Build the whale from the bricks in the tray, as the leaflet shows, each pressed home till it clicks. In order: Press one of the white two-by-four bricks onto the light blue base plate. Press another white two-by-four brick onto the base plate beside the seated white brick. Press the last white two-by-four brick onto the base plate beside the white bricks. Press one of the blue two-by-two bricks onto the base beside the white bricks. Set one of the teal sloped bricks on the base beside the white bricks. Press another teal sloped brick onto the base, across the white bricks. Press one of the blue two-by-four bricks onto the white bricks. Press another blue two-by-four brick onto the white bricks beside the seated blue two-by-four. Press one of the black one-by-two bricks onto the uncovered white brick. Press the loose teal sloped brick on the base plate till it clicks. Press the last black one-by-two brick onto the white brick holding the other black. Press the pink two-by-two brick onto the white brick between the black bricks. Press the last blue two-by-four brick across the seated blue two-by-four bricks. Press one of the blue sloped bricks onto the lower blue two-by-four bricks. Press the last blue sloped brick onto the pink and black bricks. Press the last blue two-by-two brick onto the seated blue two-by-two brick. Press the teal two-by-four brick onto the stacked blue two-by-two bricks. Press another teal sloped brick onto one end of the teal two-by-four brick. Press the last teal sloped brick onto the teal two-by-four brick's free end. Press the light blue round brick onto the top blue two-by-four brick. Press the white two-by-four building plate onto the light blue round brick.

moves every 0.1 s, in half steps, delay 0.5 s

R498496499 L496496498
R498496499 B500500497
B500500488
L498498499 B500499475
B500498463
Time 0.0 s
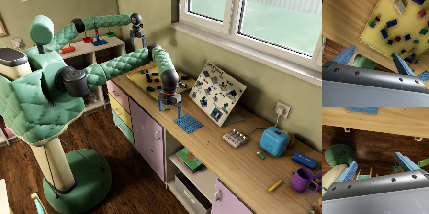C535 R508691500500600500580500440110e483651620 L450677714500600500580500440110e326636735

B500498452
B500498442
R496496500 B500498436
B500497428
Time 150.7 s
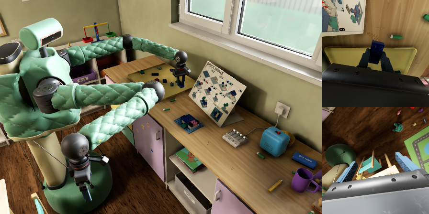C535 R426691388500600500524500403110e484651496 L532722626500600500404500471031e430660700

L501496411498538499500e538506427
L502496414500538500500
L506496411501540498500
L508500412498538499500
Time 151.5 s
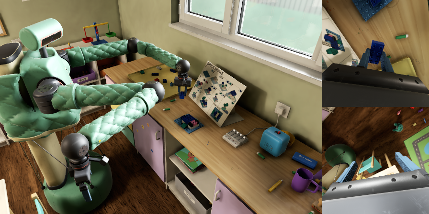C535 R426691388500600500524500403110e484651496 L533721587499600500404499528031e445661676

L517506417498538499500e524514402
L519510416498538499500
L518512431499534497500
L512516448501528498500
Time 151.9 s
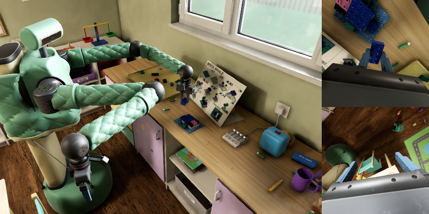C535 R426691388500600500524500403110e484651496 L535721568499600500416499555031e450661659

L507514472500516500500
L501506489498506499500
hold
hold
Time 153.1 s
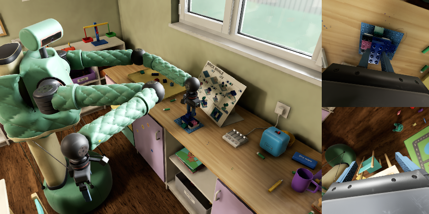C535 R426691388500600500524500403110e484651496 L542728544500600500443500582031e455665637

L497506501
L499506502
L499506502
L497512501500502500500e503510477
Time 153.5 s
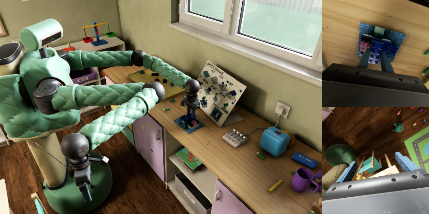C535 R426691388500600500524500403110e484651496 L542731544500600500443500582031e455668637

L497518501
L497524501
L497526501
L497512501
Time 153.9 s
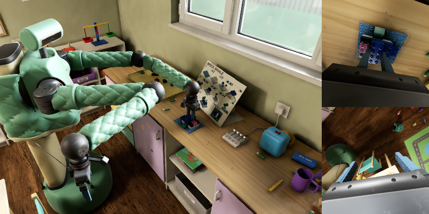C535 R426691388500600500524500403110e484651496 L542733544500600500443500582031e455669637

L497504501
L497502501
hold
hold
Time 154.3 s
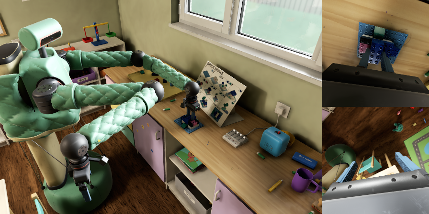C535 R425691388500600500524500403110e484651496 L542734544500600500444500583031e455668636

L495502502500500500540
L495502502500500500540
L496502500500500500540
L497496501500500500526
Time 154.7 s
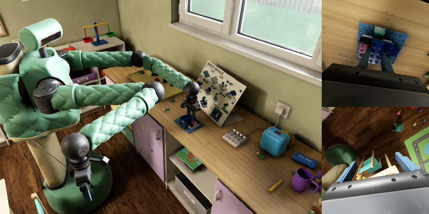C535 R426691388500600500524500403110e484651496 L542734544500600500444500583031e455668636

hold
hold
L497492501
L497478501
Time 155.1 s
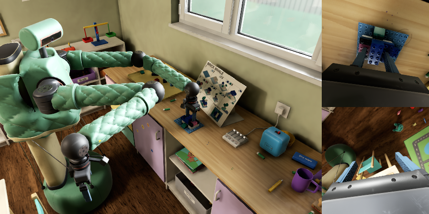C535 R426691388500600500524500403110e484651496 L542735544500600500444500583070e455669636

L497460505
L489452528500494500500
Re502512510 L480456555500490500500e494484544
L472466584500488500500e488488574
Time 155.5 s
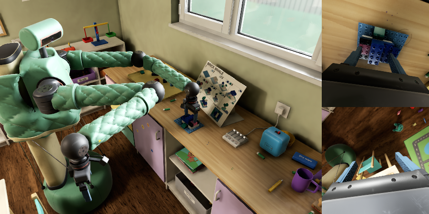C535 R426691388500600500524500403110e484651496 L542734544500600500444500583075e455668636

Re502510510 L467474598500486500500e483494583
L465482603499484502500e477500591
L464486605499484502500e476502589
L465488603499484502500e471506586
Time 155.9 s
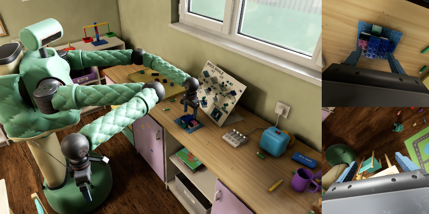C535 R426691388500600500524500403110e484651496 L540726550500600500441500581075e454664644

L465490603502484501500e469504581
L464492605502486501500e464506582
L463492602499486502500e460506581
L463494602499484502500e461508574
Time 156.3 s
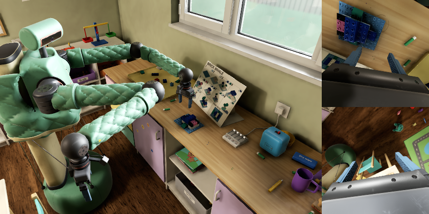C535 R426691388500600500524500403110e484651496 L533722571500600500432500573075e448661666

L464494605500484500500e457506574
L464496605500486500500e453502573
L464498605499486502500
L464496605499484502500
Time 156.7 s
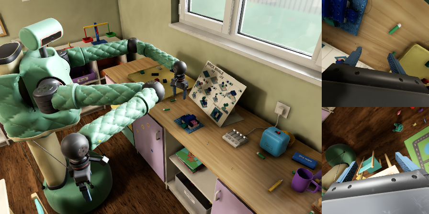C535 R426691388500600500524500403110e484651496 L525721593500600500424500565075e439660687

L465496603500484500500
L465498603502484501500e446506560
L466500601502486501500e446500556
L466500601500486500500e445502553
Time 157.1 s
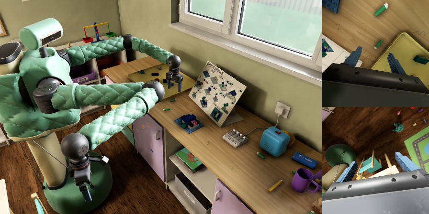C535 R426691388500600500524500403110e484651496 L517720616500600500417500556075e427660705

L465502603500484500500e444508550
L464502605500484500500e439508550
L465502603500486500500e442510545
L465502603500484500500e441510542
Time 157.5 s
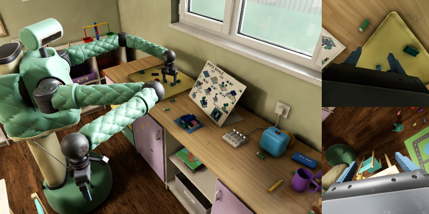C535 R426691388500600500524500403110e484651496 L509720638500600500411500546075e413660720

L464506605499484502500e438508539
L464508605499486502500e442508536
L464506605502484501500e440510535
L465506603502484501500e445508531
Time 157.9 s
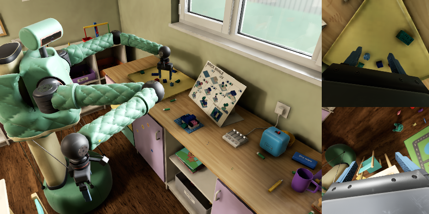C535 R426691388500600500524500403110e484651496 L502721660500600500406500535075e398661733

L466512601500486500500e444508528
L466514599500486500500
L465516599500484500500
L465522599500484500500
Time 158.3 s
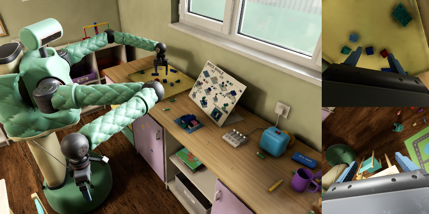C535 R426691388500600500524500403110e484651496 L494723683500600500403500524075e382661742

L470526588501486498500e464508514
L479528561503490499500
L487526536502492501500
L496514513
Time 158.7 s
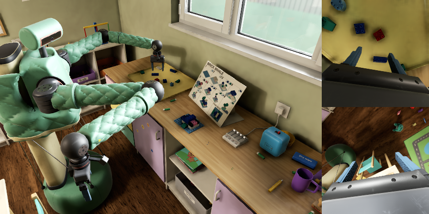C535 R426691388500600500524500403110e484651496 L486727705500600499401500512075e367663748

hold
hold
hold
hold
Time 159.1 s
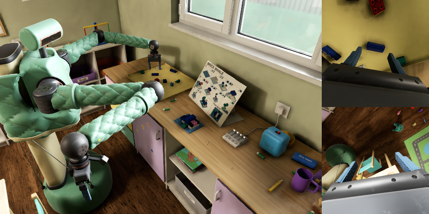C535 R425690388500600500524500403110e484652496 L482733719500600500400500504075e360665751

hold
L500496496
hold
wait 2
L499502497
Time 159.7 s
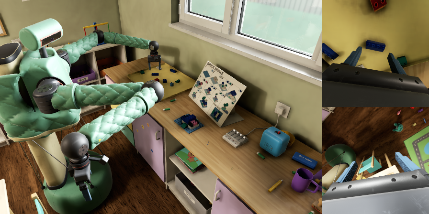C535 R426691388500600500524500403110e484652496 L481734720500600500400500504075e359665751

L499510497
L498518499
L498522499
L499526497
L499524497501502498500
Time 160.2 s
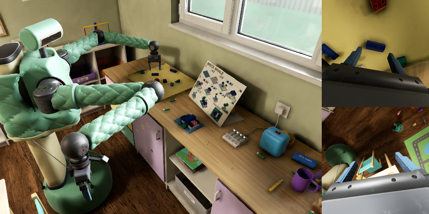C535 R426691388500600500524500403110e484652496 L482734720500600500400500504075e360665751

L498522499
L496518498500500500500
hold
L499500497
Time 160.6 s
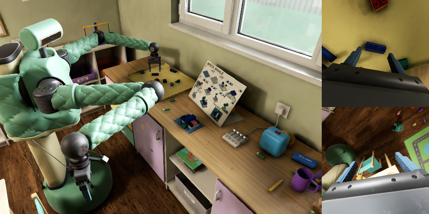C535 R426691388500600500524500403110e484652496 L482739720500600500400500504075e360667751

hold
hold
L498496499500500500460
L498496499500500500460
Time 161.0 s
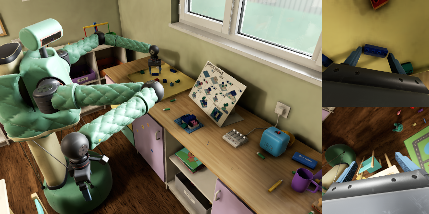C535 R426691388500600500524500403110e484652496 L482744719500600500400500504075e360669751

L498496499500500500460
L498496499501500498460
L498496499501500498490
L499496497500500500490
L499482497500500500490
L500456500
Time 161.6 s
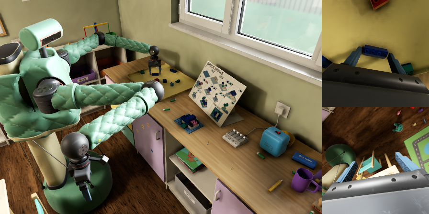C535 R426691388500600500524500403110e484652496 L482744719500600500400500504064e360669751

L503438486500498500500e516482495
L509440460500494500500e531480491
L519448434500492500500
L526460415499490502500
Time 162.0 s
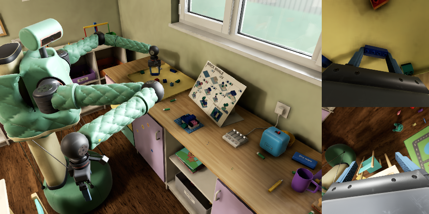C535 R425691388500600500524500403110e484652496 L482744719500600500400500504063e360668751

L532462400500490500500
L531474393500488500500e576494468
L531478393500488500500e580494464
L530480394500490500500e579496461
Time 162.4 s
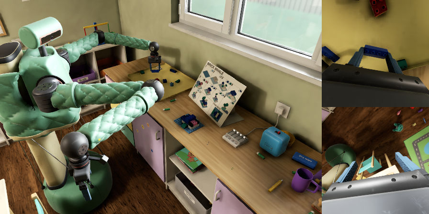C535 R425691388500600500524500403110e484652496 L483733714501600500400501501063e363665750

L531484393500490500500e581500458
L532484395500488500500e580500455
L533486393500488500500e583502450
L532488395498490499500e580502446
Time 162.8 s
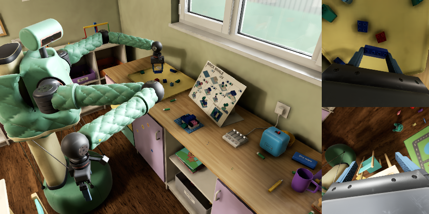C535 R426691388500600500524500403110e484651496 L491726693500600500400500493063e377662744

L531488393498490499500e583502441
L529488396500488500500e579504439
L532488395500488500500e579506434
L531492397499490497500e576506433
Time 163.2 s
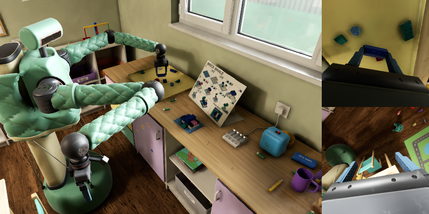C535 R426691388500600500524500403110e484651496 L498724670500600500401500485063e393661736

L530494394499490497500e573504429
L532494395500488500500e574504423
L531494397500490500500e571504419
L531494397498490499500e568504417
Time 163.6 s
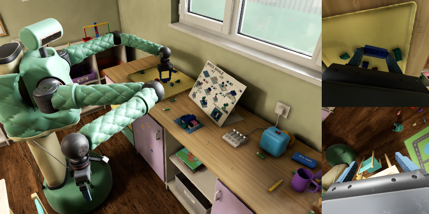C535 R426691388500600500524500403110e484651496 L506722647500600500403500476063e409661724

L530494394498488499500
L532494395499488497500
L532496395501490498500
L530498399500490500500e558508401
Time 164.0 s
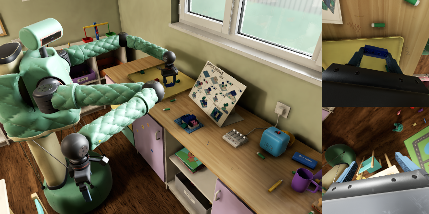C535 R426691388500600500524500403110e484651496 L513721624500600500405500468063e423660709

L530500394498488499500e552508399
L530500399499488497500e548508399
L530504399501490498500e543510394
L532502395500490500500e542512387
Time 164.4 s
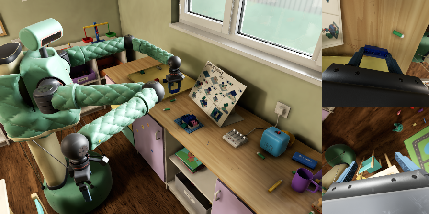C535 R426691388500600500524500403110e484651496 L521720601500600500408500461063e436661692

L529508396498488499500e538516387
L528510402499488497500
L524514420499492497500
L515518443501494498500
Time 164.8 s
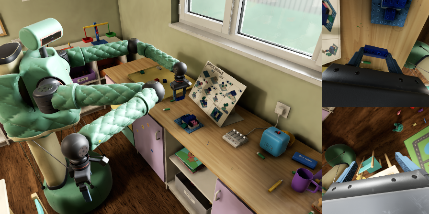C535 R426691388500600500524500403110e484651496 L528721578500600500412500453063e446660671

L507514472
L501504489498498499500
hold
hold
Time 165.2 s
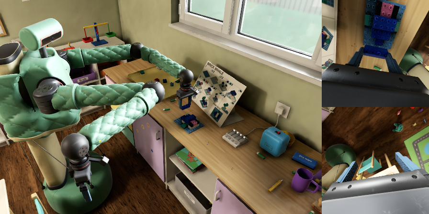C535 R426691388500600500524500403110e484651496 L536723556500600500416500446063e453663650

hold
hold
hold
L497498505
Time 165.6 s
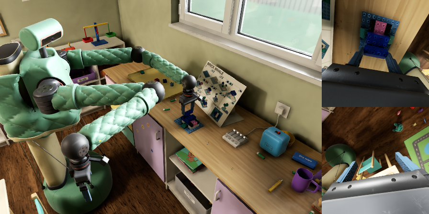C535 R426691388500600500524500403110e484651496 L538726550500600500418500443063e454664646

hold
hold
hold
L497502501
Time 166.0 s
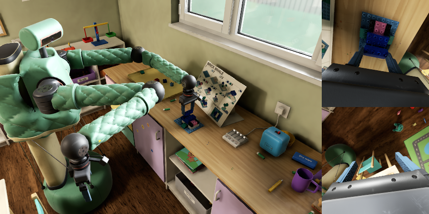C535 R426691388500600500524500403110e484651496 L537726550500600500417500443063e454664646

L496510503
L496516503
L497516501
L498514499
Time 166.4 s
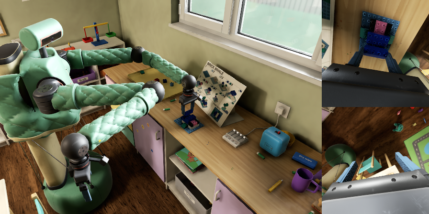C535 R426691388500600500524500403110e484651496 L537726550500600500418500443063e454664646

L498512499
L498508499
L497506501
L499506502e503508481
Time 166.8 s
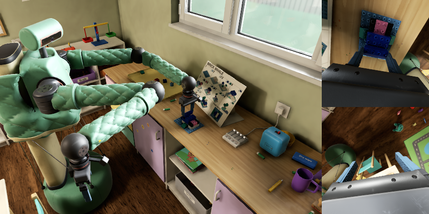C535 R426691388500600500524500403110e484651496 L537730551500600500418500443063e454666646

L499506502
L497510501
L497518501
L497524501
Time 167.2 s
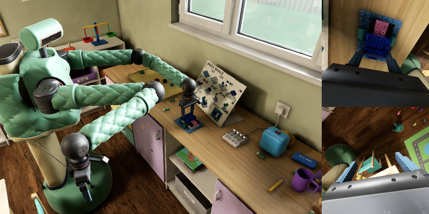C535 R426691388500600500524500403110e484651496 L537733550500600500417500444063e454668646

L497526501
L497512501
L497504501
L497500501
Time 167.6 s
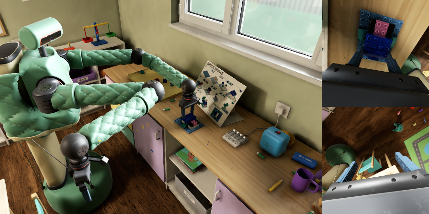C535 R425691388500600500524500403110e484651496 L538734550501600500417500444063e454668645

hold
hold
L495500502502500501513
hold
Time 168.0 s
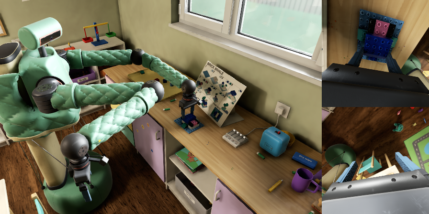C535 R426691388500600500524500403110e484651496 L538734550500600500417500444063e454669645

hold
hold
L497492501
L497476501
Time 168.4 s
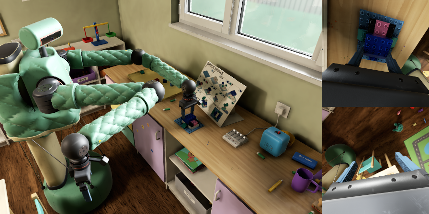C535 R426691388500600500524500403110e484651496 L538734550500600500418500443063e454668645

L496460507
L487456531500492500500e497484521
L475464559500480500500e491484549
L470474583500474500500e482496573
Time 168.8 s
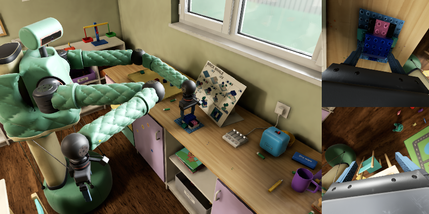C535 R426691388500600500524500403110e484651496 L537735550500600500417500443076e454668645

L468478600497472501500e478500585
L468486605499472502500e474500583
L470492606500470500500e471506582
L473488605500470500500e469502581
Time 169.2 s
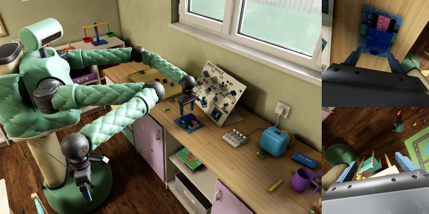C535 R426691388500600500524500403110e484652496 L535727556500600501422501438076e452664653

L473492605499472502500e465506576
L475494608499470502500e464508574
L479494610500470500500e462506573
L479496606502472501500e461506565
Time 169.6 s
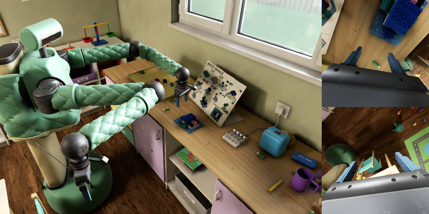C535 R426691388500600500524500403110e484651496 L528724578501600500437500423076e445662674

L481496607502472501500e461506561
L483496607500470500500e459508560
L484496608500470500500e458510557
L488498606499472502500e460510549
